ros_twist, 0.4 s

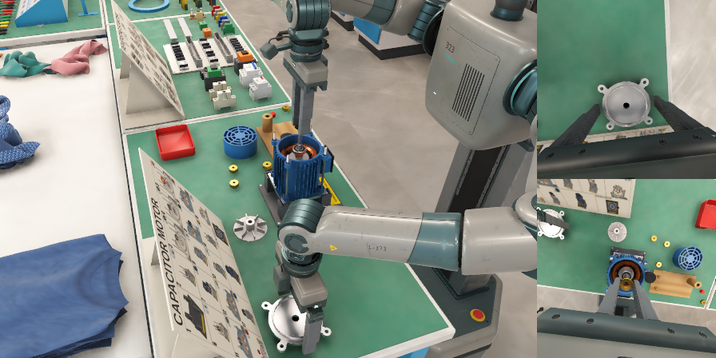R 541 1 1055, 0 0 -100, 0 -100 0, 29. L 672 335 846, 1 0 -100, 0 100 0, 123. Base. Camera 878 769 1621, -24 -71 -66, -95 32 0

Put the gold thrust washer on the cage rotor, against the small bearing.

right_twist: {linear: {x: 0.002, y: 0.000, z: -0.046}, angular: {x: 0.00, y: 0.00, z: 0.00}}
right_gripper: {position: 0.026}
left_twist: {linear: {x: 0.000, y: 0.000, z: 0.000}, angular: {x: 0.00, y: 0.00, z: 0.00}}
left_gripper: {position: 0.123}
cmd_vel: {linear: {x: 0.000, y: 0.000}, angular: {z: 0.000}}
